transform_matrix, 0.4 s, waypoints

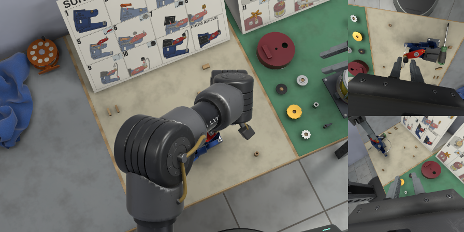R 504 -329 213, 24 67 -71, 94 -34 -1, 30. L 474 -42 178, 0 0 -100, 6 100 0, 23. Base. Camera 152 192 1372, 29 -10 -95, -36 -93 -1
right matrix: 0.248 0.939 0.239 0.504 0.661 -0.344 0.667 -0.329 0.709 -0.007 -0.706 0.213; gripper: 0.030
left matrix: -0.998 0.065 -0.002 0.474 0.065 0.998 0.003 -0.042 0.002 0.002 -1.000 0.178; gripper: 0.023
base: 0.000 0.000 0.000

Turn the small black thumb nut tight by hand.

right matrix: 0.248 0.939 0.239 0.504 0.661 -0.344 0.667 -0.329 0.708 -0.007 -0.706 0.213
left matrix: -0.998 0.064 -0.001 0.461 0.064 0.998 0.003 0.001 0.002 0.003 -1.000 0.217; gripper: 0.040
